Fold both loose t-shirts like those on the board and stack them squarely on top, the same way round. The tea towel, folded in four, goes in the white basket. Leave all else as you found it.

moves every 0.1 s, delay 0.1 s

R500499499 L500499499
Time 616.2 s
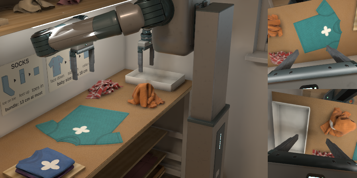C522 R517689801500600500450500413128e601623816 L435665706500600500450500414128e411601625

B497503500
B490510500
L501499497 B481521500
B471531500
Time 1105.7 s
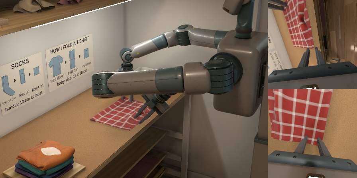C522 R489720756500600500412500547045e570627765 L501707666448580531566560455025e470634597

R502480497500493500500 L490484499489511496500
R503480497500491500500 L489486500489512496503
R505481496500487500500 L488487502489514495500
R507481493500484500500 L487489503489515495500
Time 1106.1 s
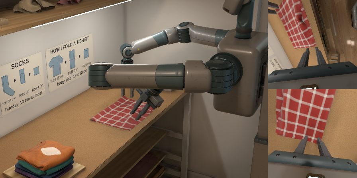C522 R489714756500600500408500538045e571624766 L498703666456586526561550439028e469623592

R510481488500481500500 L485489504489517496500
R513480485500480500500 L485489505489518496505
R517482481500480500500 L484489505489519496500e501472490
R519483479500480500500 L484490506488519496500
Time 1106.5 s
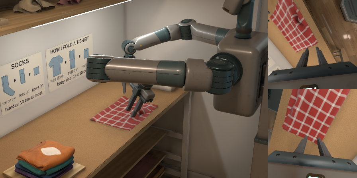C522 R493708751500600500401500516045e575620769 L492699668465591523549538422033e468613587

R520485476500479500500 L483492506488520496500
R521487476500478499500 L483494507487520495504
R520490476500477499500 L482496508488521495500
R519493475500477499500 L483498509489521496500
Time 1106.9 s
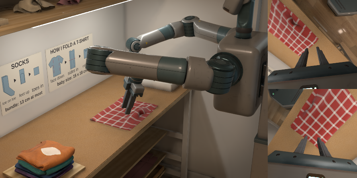C522 R500703743500600500400500490045e579617771 L486697670475596516530523408037e469606587

R518495476500477500500 L483499510491522496500
R517496475500476500500 L483499510493522496504
R516497475500476500500 L483499510494522496500
R515498474500476499500e497497498 L483499510495522496500
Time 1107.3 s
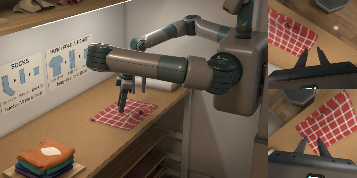C522 R505702736499600501406500466045e580616772 L481697674483598512510514401041e469605588

R514498473500477499500 L483500510495521496500
R514498473500477499500 L483500510495520496503
R514498473500478500500 L484500509495520496500
R513498474499479500500 L485500508495519496500
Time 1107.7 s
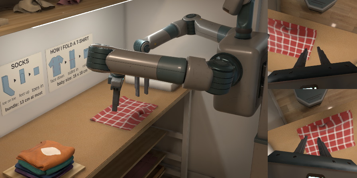C522 R510702726500600501421500439045e580615772 L474697678492599508483507402044e469606591

R512498475499480500500 L485501508495518497500
R511498476500482499500 L486501508495517497503
R511499477500483500500 L486501507496516497500e503504518
R510499478500484500500 L488500506496514497500e503504516
